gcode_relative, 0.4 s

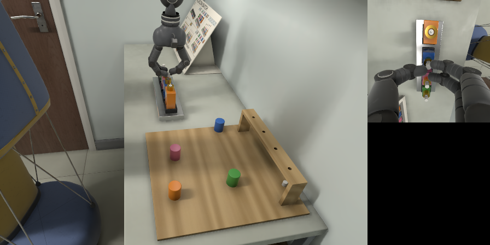R 627 205 125, -3 -1 -100, -96 -27 3, 3, tips 0 -15 159, 15 12 161, -15 9 159. Base. Camera 739 -586 531, -4 78 -62, 99 9 5

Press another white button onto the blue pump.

G91 G1 X-0.2 Y-0.3 Z-6.0 A0.0 B0.0 C0.0 S0.1
